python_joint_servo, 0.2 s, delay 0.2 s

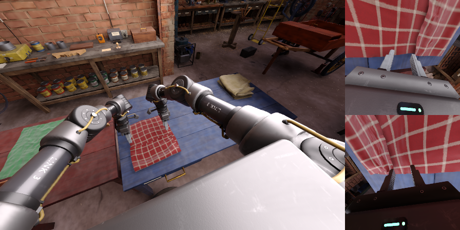R joints 79 -5 -138 37 -65 44 48, 553 -144 829, -36 0 -93, 93 0 -36, 42. L joints 77 -12 -145 30 -62 53 52, 549 103 824, -38 0 -93, -93 0 38, 44. Torso joints 816. Base. Camera 121 -28 1506, 58 -23 -78, -36 -93 0
right.servo_j([1.385, -0.090, -2.401, 0.650, -1.135, 0.775, 0.833])
right.gripper.move(0.042)
left.servo_j([1.348, -0.217, -2.534, 0.530, -1.087, 0.919, 0.907])
left.gripper.move(0.044)
torso.move(0.816)
base.move(0.000, 0.000, 0.000)

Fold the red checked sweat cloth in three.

right.servo_j([1.438, -0.061, -2.326, 0.675, -1.108, 0.628, 0.848])
right.gripper.move(0.045)
left.servo_j([1.412, -0.163, -2.355, 0.592, -1.120, 0.678, 0.896])
